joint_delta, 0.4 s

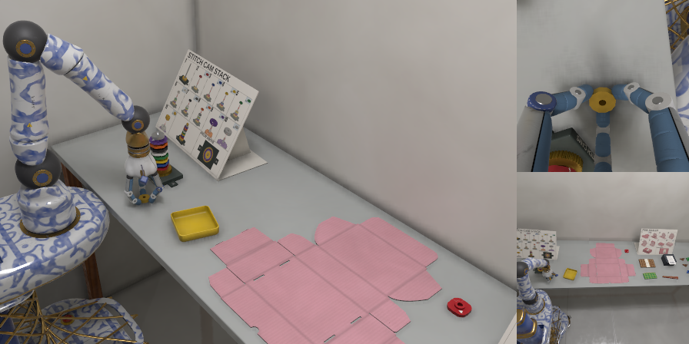R joints 10 0 -10 143 0 38 -147, 304 -90 795, -1 0 -100, -60 80 0, 26, tips 0 -22 146, 18 10 147, -18 11 147. Torso joints 384. Base. Camera -276 -1291 1719, 54 64 -54, 77 -63 2

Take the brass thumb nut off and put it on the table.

R499498501499498503502505t500496499i503502500m497501499
